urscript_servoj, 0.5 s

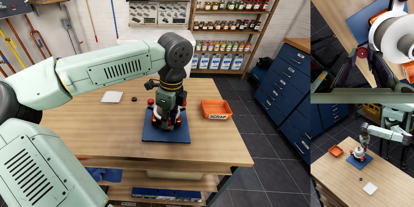R joints -47 112 67 122 60 96 -129, 557 -127 108, 0 0 -100, 74 -68 0, 26. Torso joints 595. Base. Camera 239 -17 473, 75 -16 -65, -21 -98 0
servoj([-0.8200, 1.9484, 1.1754, 2.1378, 1.0402, 1.6802, -2.2502])
rq_move(199)
set_torso([0.595])
set_base([0.000, 0.000, 0.0000])

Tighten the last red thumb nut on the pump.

servoj([-0.7730, 1.8401, 1.1328, 2.1386, 1.1006, 1.7713, -1.1113])
rq_move(220)
set_torso([0.597])
set_base([0.000, 0.000, -0.0002])
